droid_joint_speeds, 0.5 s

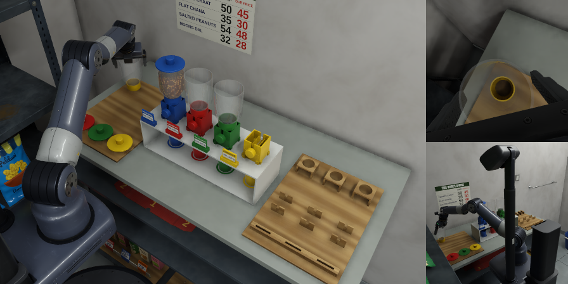R joints -26 65 35 10 55 -21, 708 356 128, 32 31 -89, 69 -72 0, 107. Torso joints 541. Base. Camera -262 -751 1053, 59 42 -69, 58 -81 1

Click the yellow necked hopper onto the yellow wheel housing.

[0.00, 0.00, 0.00, 0.00, 0.00, 0.00, 0.31, 0.000, 0.000, 0.000, 0.000]
